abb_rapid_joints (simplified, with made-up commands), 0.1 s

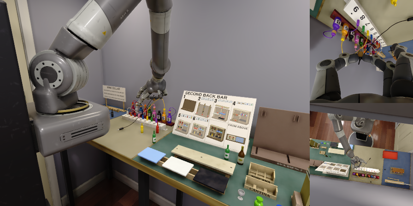R joints 46 37 54 123 18 11 -171, 612 141 1060, 40 50 -77, -81 59 -3, 8, tips 0 -19 158, 30 94 176, 0 12 161, -30 94 176. Torso joints 859. Base. Camera -106 -501 1275, 73 64 -25, 66 -75 1
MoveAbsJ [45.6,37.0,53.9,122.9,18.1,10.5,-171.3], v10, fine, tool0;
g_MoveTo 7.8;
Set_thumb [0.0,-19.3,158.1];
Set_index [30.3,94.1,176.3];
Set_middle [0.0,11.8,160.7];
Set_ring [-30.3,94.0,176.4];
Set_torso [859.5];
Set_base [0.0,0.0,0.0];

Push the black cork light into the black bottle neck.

MoveAbsJ [48.2,47.8,56.7,117.5,8.9,11.5,-174.0], v500, fine, tool0;
g_MoveTo 0.0;
Set_thumb [0.0,-5.3,149.6];
Set_index [30.3,94.0,176.4];
Set_middle [0.0,-10.2,144.7];
Set_ring [-30.3,94.6,176.4];
